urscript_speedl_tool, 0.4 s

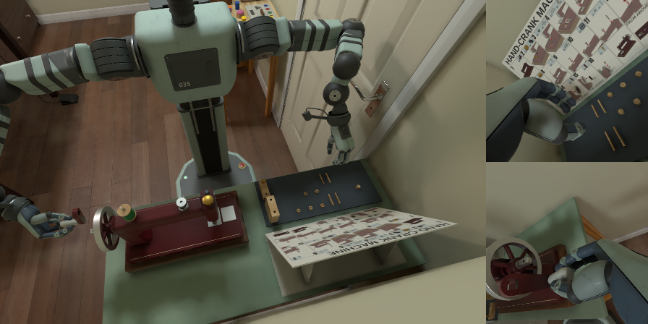R -483 671 221, 96 17 21, 4 67 -74, 10, tips 13 27 104, 21 49 105, 6 50 105, -8 36 47. L 288 660 435, 1 100 -2, -39 2 92, 26, tips 13 -20 104, 20 -59 105, 5 -59 105, -8 -34 55. Base. Camera 849, 0 85 53, 100 0 0

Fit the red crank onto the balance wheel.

speedl(in_tool([-0.012, 0.064, 0.009, 0.15, 0.12, -0.04]), a=5) # right
rq_move(255) # right
set_thumb([0.000, 0.000, 0.000]) # right
set_index([0.000, 0.000, 0.000]) # right
set_middle([0.000, 0.000, 0.000]) # right
set_ring([0.000, 0.000, 0.000]) # right
speedl(in_tool([-0.001, 0.001, 0.000, 0.00, 0.00, 0.00]), a=5) # left
rq_move(172) # left
set_thumb([0.000, 0.000, 0.000]) # left
set_index([0.000, 0.000, 0.000]) # left
set_middle([0.000, 0.000, 0.000]) # left
set_ring([0.000, 0.000, 0.000]) # left
set_base([0.000, 0.000, 0.000])
